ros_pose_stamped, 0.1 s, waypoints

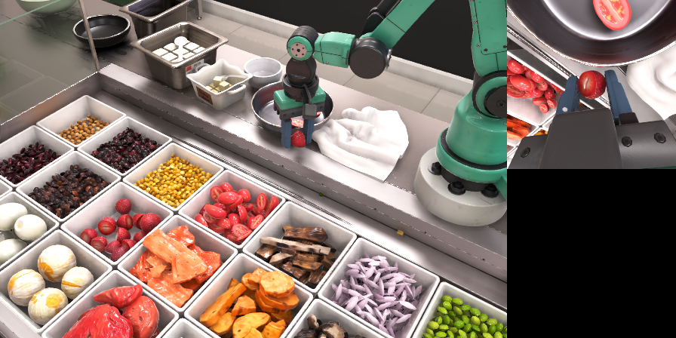R 240 -141 120, 0 0 -100, -98 -17 0, 28. Camera 409 493 643, -11 -73 -67, -99 15 -1
pose: {position: {x: 0.2399, y: -0.1414, z: 0.1204}, orientation: {x: -0.766, y: 0.643, z: -0.001, w: 0.000}}
gripper: {position: 0.0283}

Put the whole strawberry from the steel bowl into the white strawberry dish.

pose: {position: {x: 0.2448, y: -0.1394, z: 0.1486}, orientation: {x: -0.768, y: 0.641, z: -0.001, w: 0.001}}
gripper: {position: 0.0260}
